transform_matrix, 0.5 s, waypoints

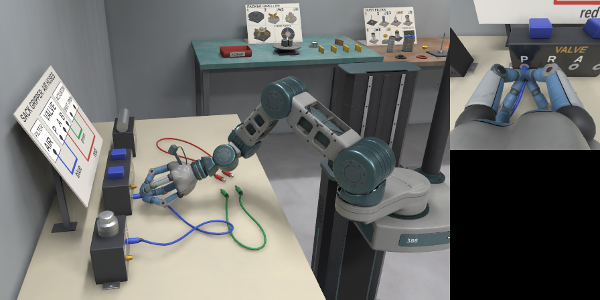R -146 -687 55, 0 -93 -37, -71 26 -66, 10, tips 0 -11 155, 12 0 154, 0 17 157, -15 0 156. Base. Camera 970 -612 747, -88 13 -45, 15 99 0
matrix: -0.707 -0.708 0.004 -0.146 -0.265 0.260 -0.928 -0.687 0.656 -0.657 -0.372 0.055; gripper: 0.010; thumb: 0.000 -0.011 0.155; index: 0.012 0.000 0.154; middle: 0.000 0.017 0.157; ring: -0.015 0.000 0.156
base: 0.000 0.000 0.000

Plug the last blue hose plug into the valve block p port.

matrix: -0.703 -0.712 0.003 -0.146 -0.267 0.260 -0.928 -0.689 0.660 -0.653 -0.373 0.055; gripper: 0.000; thumb: 0.000 0.002 0.147; index: -0.010 0.000 0.141; middle: 0.000 -0.009 0.140; ring: 0.011 0.000 0.140
base: 0.001 0.000 0.000
